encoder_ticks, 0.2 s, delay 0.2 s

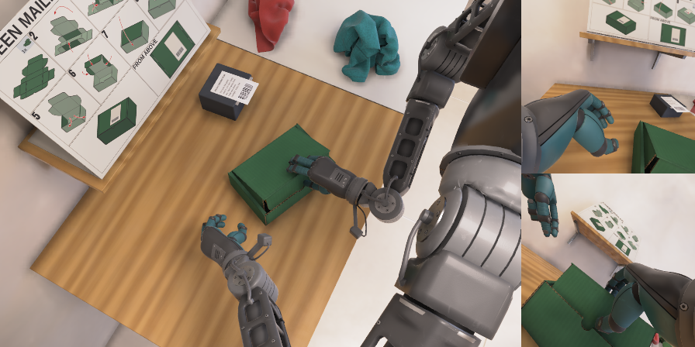R joints 20 10 -101 84 -60 -98 107, 336 42 115, 69 -10 -72, 72 -4 70, 45, tips 16 17 125, 24 77 126, 6 76 125, -10 41 66. L joints 8 73 -59 113 -24 -14 138, 410 241 161, 13 -66 -74, -98 -20 1, 28, tips 16 -26 124, 24 -69 125, 7 -69 125, -10 -40 66. Torso joints 554. Base. Camera 161 483 1138, 23 -36 -91, -88 -47 -4
2271,2160,904,3007,1369,938,3268,45,16,17,125,24,77,126,6,76,125,-10,41,66,2143,2873,1381,3336,1770,1888,3622,28,16,-26,124,24,-69,125,7,-69,125,-10,-40,66,554,0,0,2048

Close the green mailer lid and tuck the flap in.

2271,2168,913,3031,1386,947,3264,49,14,14,124,24,79,125,6,81,125,-10,40,65,2143,2873,1382,3336,1770,1889,3623,28,16,-26,124,24,-68,126,6,-69,125,-10,-40,65,554,0,0,2048
